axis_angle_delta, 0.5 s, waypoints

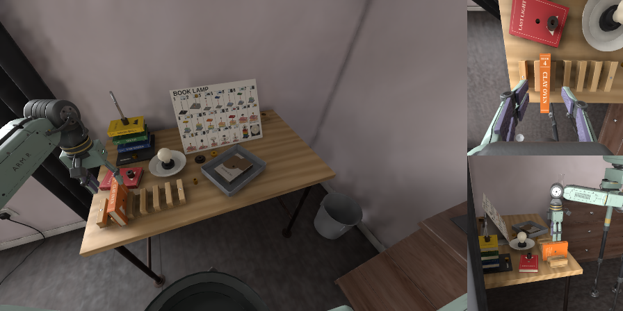R 704 234 157, 0 0 -100, 0 -100 0, 60. Base. Head -20 44. Camera 233 -27 622, 68 -24 -70, -33 -94 0

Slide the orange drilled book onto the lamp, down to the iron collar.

position: -0.7 0.0 -2.9; rotation: -0.35 -0.94 -0.01 0.5; gripper: 3.7
base: 0.0 0.0 0.0
head: 0.0 -0.1
